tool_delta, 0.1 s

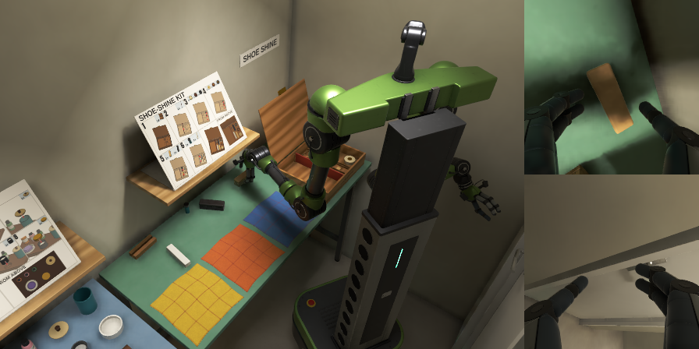R 956 1263 1208, 51 29 -81, -12 -91 -40, 66, tips 0 -42 145, 12 41 147, -12 41 146. L -80 1349 1561, -23 95 20, -36 -27 89, 77, tips 0 48 145, 12 -46 146, -12 -46 147. Base. Camera 2240, 0 66 75, 100 0 0

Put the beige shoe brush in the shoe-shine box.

R500500500t500499500i500500500m500500500 L501500503504498499501t500500500i500500500m500500500 B500500500
